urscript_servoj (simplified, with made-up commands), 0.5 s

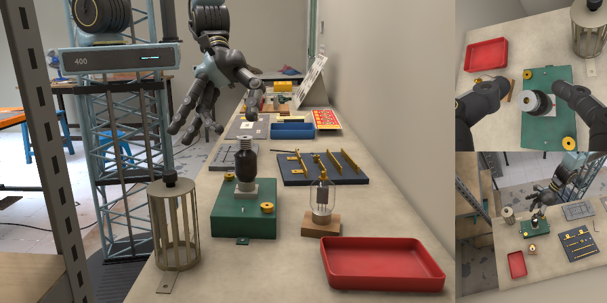R joints -59 37 -17 132 38 -30 122, 594 346 223, 71 9 -70, -25 -90 -36, 50, tips 0 -38 176, 30 125 157, 0 35 178, -30 125 157. Torso joints 661. Base. Camera 1281 265 380, -95 9 -31, 11 99 -5
servoj([-1.0315, 0.6532, -0.3050, 2.3044, 0.6598, -0.5213, 2.1343])
rq_move(172)
set_thumb([0.000, -0.038, 0.176])
set_index([0.030, 0.125, 0.157])
set_middle([0.000, 0.035, 0.178])
set_ring([-0.030, 0.125, 0.157])
set_torso([0.661])
set_base([0.000, 0.000, 0.0000])

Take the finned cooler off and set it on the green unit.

servoj([-1.2614, 0.6945, -0.4436, 2.2027, 1.3216, -0.3743, 1.6600])
rq_move(171)
set_middle([0.000, 0.036, 0.178])
set_base([0.000, 0.000, 0.0003])
